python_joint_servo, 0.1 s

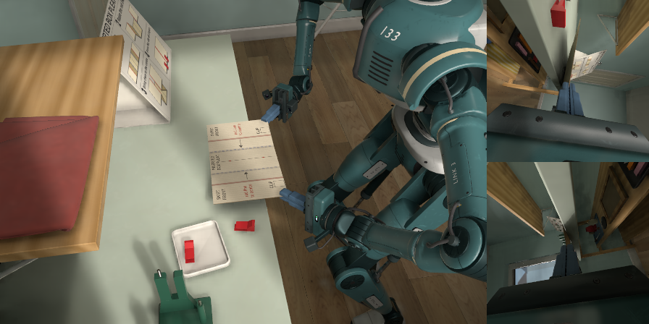R joints 48 67 -116 110 -113 -52 -109, 350 -172 1, 66 75 0, -1 1 -100, 0. L joints 52 74 -114 122 -104 -38 -123, 352 165 37, 66 -74 -11, 0 -15 99, 0. Torso joints 358. Base. Camera 505 904 869, -5 -72 -69, -99 12 -4
right.servo_j([0.834, 1.166, -2.029, 1.914, -1.981, -0.911, -1.906])
right.gripper.move(0.000)
left.servo_j([0.913, 1.293, -1.987, 2.130, -1.822, -0.671, -2.154])
left.gripper.move(0.000)
torso.move(0.358)
base.move(0.000, 0.000, 0.000)

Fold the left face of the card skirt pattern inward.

right.servo_j([0.833, 1.163, -2.027, 1.918, -1.973, -0.908, -1.911])
left.servo_j([0.899, 1.253, -1.982, 2.120, -1.847, -0.729, -2.089])
